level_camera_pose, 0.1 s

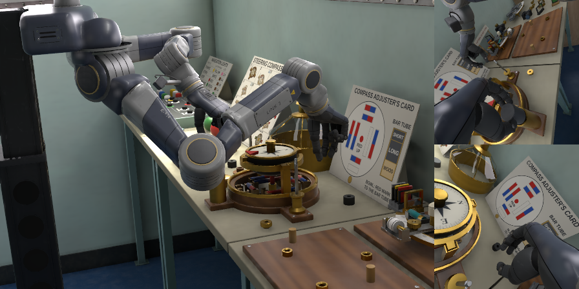R 227 439 1470, 0 100 -1, 62 0 78, 21, tips 15 29 124, 23 65 126, 6 65 125, -10 40 66, -22 39 60. L -34 420 1552, 1 100 2, -88 0 48, 27, tips 15 -25 124, 24 -68 126, 6 -68 126, -10 -43 56, -22 -41 51. Base. Camera 588, -2 26 96, 100 6 0
R557610617500600499562500578021t500500500i500500500m500500500r500500500l500500500 L491605638501600502412500548027t500500500i500500500m500500500r500500500l500500500 B500500500

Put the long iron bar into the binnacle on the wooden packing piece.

L492608638501600502412500548012t502477493i498512497m500511496r500501500l500500501
